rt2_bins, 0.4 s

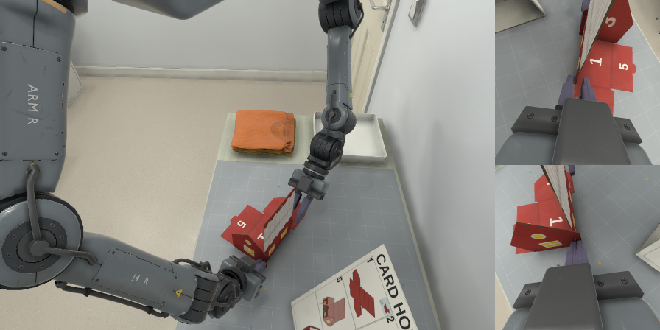R 251 -175 31, 2 72 -69, 100 -3 0, 0. L 255 -5 50, -2 -72 -70, -100 2 0, 18. Base. Camera 452 -460 781, -41 54 -73, 82 57 -4

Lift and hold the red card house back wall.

0 128 128 136 128 128 128 255 129 179 131 128 128 128 208 128 128 128
